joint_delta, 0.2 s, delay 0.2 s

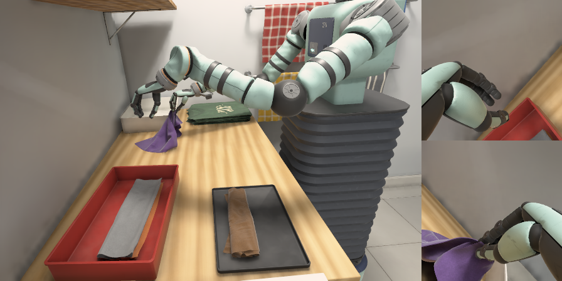R joints 32 16 -19 83 16 -46 34, 634 -137 927, 49 10 -87, 85 17 50, 0, tips 13 30 106, 19 42 106, 3 43 107. L joints 53 28 -21 75 45 -77 45, 676 196 1024, 23 -1 -97, -97 8 -23, 18, tips 12 -24 104, 18 -54 105, 3 -55 105. Torso joints 314. Base. Camera 493 907 1258, -1 -90 -43, -100 3 -5

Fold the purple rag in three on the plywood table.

R500499503506499496500501t502523491i497486494m501492496 L499502501507500496503501t500500500i500500500m500500500 T499 B500500500
